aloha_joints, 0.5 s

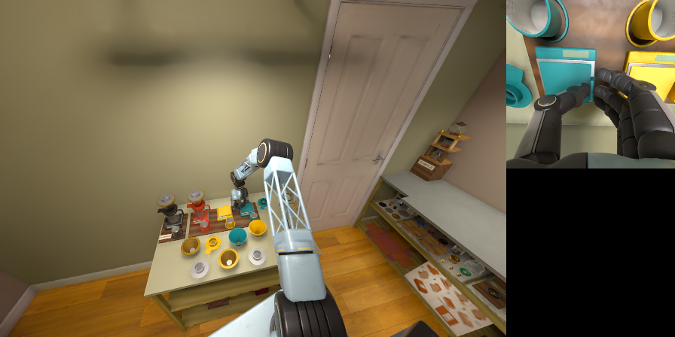R joints 24 63 21 81 -29 41 -66, 820 -148 61, 0 0 -100, 27 96 0, 0, tips 0 -11 174, 30 20 178, 0 12 175, -30 20 179. Torso joints 632. Base. Camera 18 163 1000, 73 -38 -58, -46 -89 0
[0.421, 1.103, 0.365, 1.414, -0.502, 0.720, -1.159, 0.00, 0.000, -0.011, 0.174, 0.030, 0.020, 0.178, 0.000, 0.012, 0.175, -0.030, 0.020, 0.179, 0.632, 0.000, 0.000, 0.000]

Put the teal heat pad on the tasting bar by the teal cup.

[0.421, 1.103, 0.366, 1.414, -0.502, 0.720, -1.160, 0.18, 0.000, -0.029, 0.173, 0.030, 0.019, 0.179, 0.000, 0.025, 0.175, -0.030, 0.020, 0.179, 0.632, 0.000, 0.000, 0.000]
